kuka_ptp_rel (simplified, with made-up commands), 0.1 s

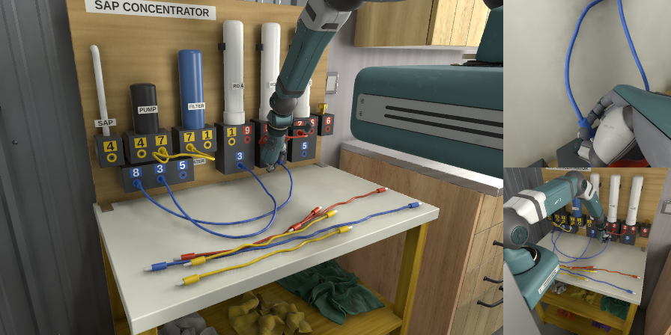R joints 8 77 65 16 -121, 729 -132 68, 52 -59 -62, -5 70 -71, 1, tips 20 35 106, 18 58 108, 7 45 62. Torso joints 877. Camera -136 478 404, 82 -48 -32, -51 -86 1

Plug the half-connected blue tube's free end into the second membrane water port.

PTP_REL {A1 0.06, A2 0.06, A3 -0.24, A4 0.18, A5 -0.05}
GRIP(0.2)
